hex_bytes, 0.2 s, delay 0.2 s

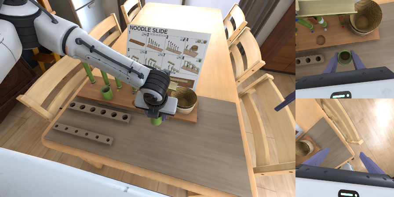R 410 306 151, 0 100 0, 50 0 -86, 128. L 36 482 284, 7 97 24, 97 -1 -26, 50. Base. Head 14 52. Camera 1278, 0 79 62, 100 0 0

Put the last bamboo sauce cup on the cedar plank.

80080080080080080000096361B851800800800AFC800800800800800
